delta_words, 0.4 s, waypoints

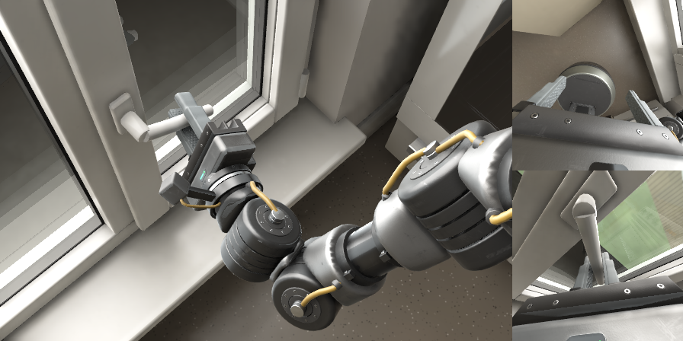R -74 779 414, -47 16 87, 35 -87 34, 18. L -77 660 -124, 0 100 0, 4 0 100, 110. Camera 1392, 2 92 39, 100 -2 0

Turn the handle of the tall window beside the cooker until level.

R right 8 up 45 away 10 tipaway 20 tipright 20 close 18 L right 1 near 1 tipaway 0
